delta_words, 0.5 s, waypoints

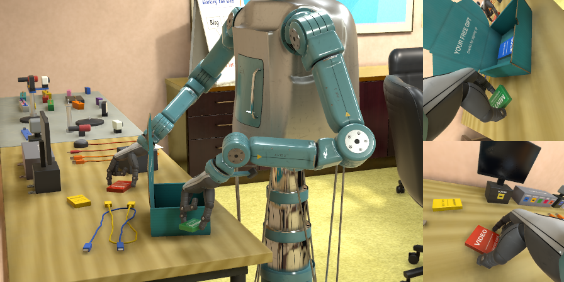R -305 616 2088, -13 91 -40, -95 0 30, 46, tips 16 5 125, 15 87 126, 6 44 74. L -57 571 1576, -18 96 -23, 79 0 -61, 27, tips 15 -17 124, 15 -73 126, 6 -45 65. Base. Camera 1416, 0 23 97, 100 2 0

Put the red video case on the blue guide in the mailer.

R down 5 near 2 tipaway 0 close 9t500505500i500491500m500500500 L right 0 close 15t500494499i501506499m500500500 B500500500
